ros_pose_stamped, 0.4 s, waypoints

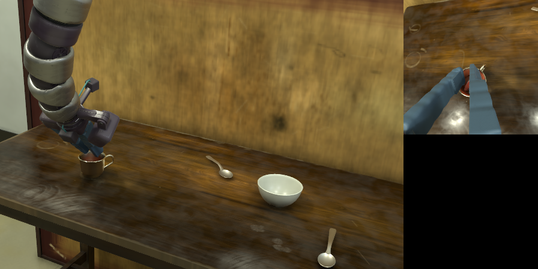R 476 330 71, 38 57 -73, 80 -60 -5, 14. Camera 306 -834 592, 34 86 -37, 94 -34 6
pose: {position: {x: 0.4757, y: 0.3301, z: 0.0711}, orientation: {x: -0.835, y: -0.409, z: -0.318, w: 0.185}}
gripper: {position: 0.0139}

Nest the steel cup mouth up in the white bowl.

pose: {position: {x: 0.4773, y: 0.3159, z: 0.1060}, orientation: {x: -0.867, y: -0.332, z: -0.338, w: 0.153}}
gripper: {position: 0.0526}
